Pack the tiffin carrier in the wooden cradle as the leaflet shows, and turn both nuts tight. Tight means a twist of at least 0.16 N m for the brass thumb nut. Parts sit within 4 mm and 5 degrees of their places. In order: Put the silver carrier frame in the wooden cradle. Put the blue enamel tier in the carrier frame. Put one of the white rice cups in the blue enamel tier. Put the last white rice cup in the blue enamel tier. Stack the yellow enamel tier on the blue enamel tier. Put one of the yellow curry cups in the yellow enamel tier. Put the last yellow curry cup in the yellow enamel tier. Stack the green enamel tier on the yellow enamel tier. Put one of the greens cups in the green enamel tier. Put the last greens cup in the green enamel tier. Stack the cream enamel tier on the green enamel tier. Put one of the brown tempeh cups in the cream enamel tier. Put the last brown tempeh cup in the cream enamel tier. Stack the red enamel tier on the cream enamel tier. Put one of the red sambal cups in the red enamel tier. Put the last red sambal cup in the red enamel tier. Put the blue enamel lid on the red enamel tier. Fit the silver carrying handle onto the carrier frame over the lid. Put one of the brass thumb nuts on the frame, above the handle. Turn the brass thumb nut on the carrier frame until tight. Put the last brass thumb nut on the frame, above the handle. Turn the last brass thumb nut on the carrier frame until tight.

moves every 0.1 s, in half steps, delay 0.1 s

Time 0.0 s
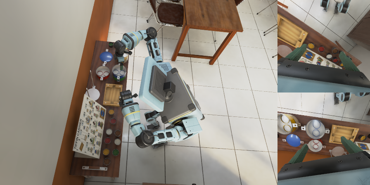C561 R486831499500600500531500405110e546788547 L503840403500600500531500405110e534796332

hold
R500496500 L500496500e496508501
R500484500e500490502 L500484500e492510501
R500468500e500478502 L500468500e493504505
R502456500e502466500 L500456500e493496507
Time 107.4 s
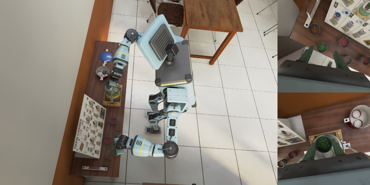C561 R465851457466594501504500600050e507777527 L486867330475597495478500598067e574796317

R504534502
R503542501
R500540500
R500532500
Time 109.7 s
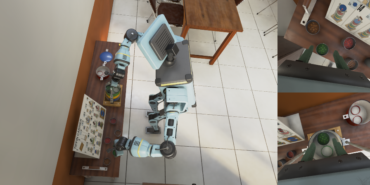C561 R475851458468595504514500599057e507775527 L486881330475597494478500598067e570798317

R579494547499528494500
R564502565499528494471
R540504567498532492500
R525508569497534490500e508498551
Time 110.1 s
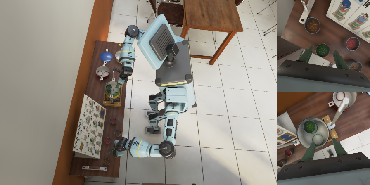C561 R489851469474596509535501593057e509772536 L486882330474596494478500597067e570798317

R520510580497536490500e512498567
R519510595498534492500e519500581
R519512602496532493500e526504591
R517510603496532493500
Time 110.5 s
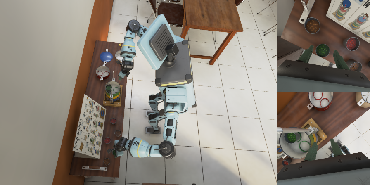C561 R493853486482598512556500583029e513772554 L486882330475597494478500597067e570798317

R517512603496532493500 L500502500
R517512603497532495500
R517512603495532496500e554512591
R517510603494532494500e562512589
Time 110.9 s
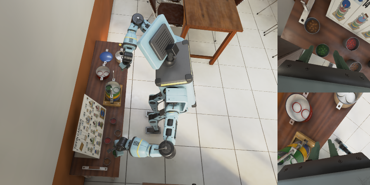C561 R497856511490599512576500565028e523775574 L486882330475597494478500597067e570798317

R517510603494532494500e569518585
R516512601495532496500e575520579
R516512601494532497500e581522574
R518512600494532497500e585526569
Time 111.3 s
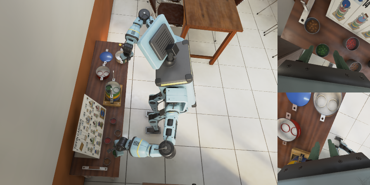C561 R501858534496600508590500544028e540779592 L486882330474596494478500597067e570798317

R518512600494532497500e586528559 L500500500
R514510598494532497500e586528550
R512510594494532497500e585536541
R511512584495530498500e575538531
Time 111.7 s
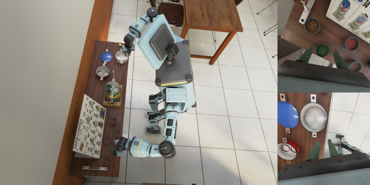C561 R504860553499600504597500524028e560786604 L486882330475597494478500597067e570798317

R511516568496526500500
R506522547496520500500
R504530528497514499500
R501524513500508500500
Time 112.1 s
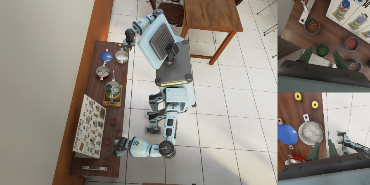C561 R506865567500600500600500505028e569791607 L486882330475597494478500597067e570798317

R501512506500504500500
hold
hold
hold
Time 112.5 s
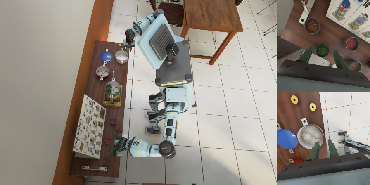C561 R506867568500600500600500504028e569791607 L486882330475597494478500597067e570798317

hold
hold
L499500498
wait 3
L500520500
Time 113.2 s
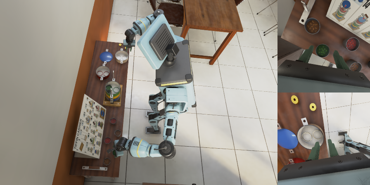C561 R506867568500600500600500504028e569791607 L486882330475597494478500597067e570798317

L501538497500502500500
L501540497
L501532497
L502518499
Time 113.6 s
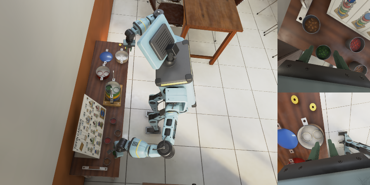C561 R506867568500600500600500504028e569791607 L486889329475597494478500598067e567799318

hold
hold
hold
L500500500500500500479
hold
